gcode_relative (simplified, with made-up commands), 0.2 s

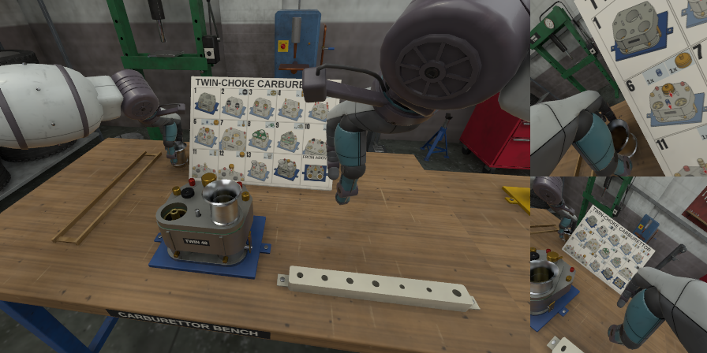R 717 -210 1044, 1 0 -100, 99 15 1, 23, tips 22 28 153, 23 89 155, 8 54 93. L 1014 250 891, 3 1 -100, -97 -25 -3, 46, tips 21 -14 153, 22 -105 155, 9 -54 92. Camera 385 -147 1284, 80 14 -59, 16 -99 -1

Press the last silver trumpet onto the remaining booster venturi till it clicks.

T1 G91 G1 X0.1 Y0.1 Z0.0 A0.0 B0.0 C0.0 S23.4
T2 G91 G1 X0.1 Y0.1 Z0.0 A0.0 B0.0 C0.0 S40.7
T2 M100 (thumb) 0.0 -3.1 0.0
T2 M100 (index) 0.0 3.1 0.0
